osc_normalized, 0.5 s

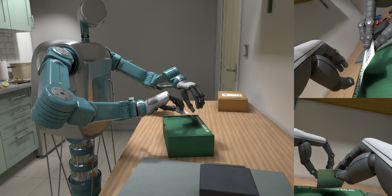R 512 -152 1007, 72 53 -45, 64 -24 73, 0, tips 15 38 124, 21 48 125, 4 53 124. L 575 -101 992, 34 -41 -85, -54 65 -53, 26, tips 15 -26 125, 21 -67 125, 4 -67 125. Base. Camera 561 -1006 1230, -20 96 -21, 98 19 -4

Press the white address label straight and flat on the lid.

[-0.076, -0.013, -0.219, 0.096, 0.029, -0.057, 1.00, 0.000, 0.000, 0.000, 0.000, 0.000, 0.000, 0.000, 0.000, 0.000, 0.019, -0.216, -0.122, 0.000, 0.000, 0.000, 0.45, 0.000, 0.000, 0.000, 0.000, 0.000, 0.000, 0.000, 0.000, 0.000, 0.000, 0.000, 0.000]
